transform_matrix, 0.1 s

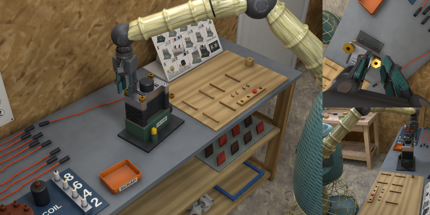R 857 104 242, 0 0 -100, 100 5 0, 34. Camera 92 1217 1197, 38 -69 -62, -88 -48 -1
matrix: -0.048 0.999 0.000 0.857 0.999 0.048 -0.004 0.104 -0.004 -0.001 -1.000 0.242; gripper: 0.034

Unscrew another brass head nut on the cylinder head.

matrix: 0.179 0.984 -0.002 0.857 0.984 -0.179 -0.003 0.104 -0.003 -0.001 -1.000 0.242
